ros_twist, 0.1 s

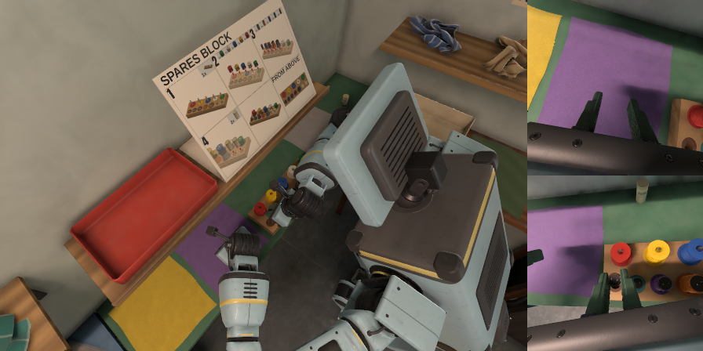R 486 138 105, 57 6 -82, 11 -99 1, 17. L 547 306 83, 50 -5 -86, -8 -100 1, 38. Base. Camera 235 456 969, 35 -41 -84, -82 -57 -6

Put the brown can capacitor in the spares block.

right_twist: {linear: {x: 0.001, y: 0.020, z: -0.080}, angular: {x: -0.01, y: 0.18, z: -0.06}}
right_gripper: {position: 0.008}
left_twist: {linear: {x: 0.000, y: 0.000, z: 0.000}, angular: {x: 0.00, y: 0.00, z: 0.00}}
left_gripper: {position: 0.038}
cmd_vel: {linear: {x: 0.000, y: 0.000}, angular: {z: 0.00}}
